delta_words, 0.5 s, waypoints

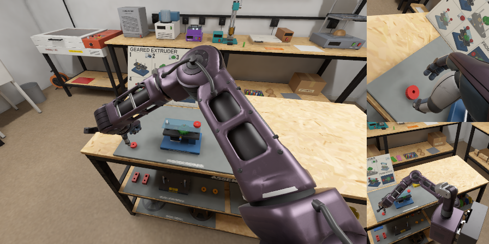R -206 426 385, 0 100 0, -2 0 100, 46, tips 13 10 104, 20 69 105, 5 68 105, -8 34 55, -18 32 50. Base. Head -24 42. Camera 491, 0 67 75, 100 0 0

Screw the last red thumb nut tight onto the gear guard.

R right 1 down 23 close 9t500504500i500498500m500499500r500499500l500501499 B500500500 E501500
